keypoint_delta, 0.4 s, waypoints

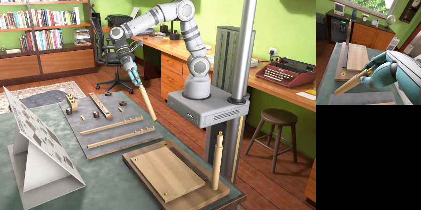R -78 356 994, 43 90 -1, 0 -1 -100, 8, tips 13 30 104, 20 52 105, 5 49 104. Base. Camera 620, 0 42 91, 100 0 0

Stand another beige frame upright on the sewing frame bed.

R585473431422519519451519547t502514495i498491497m500495498 B500500500
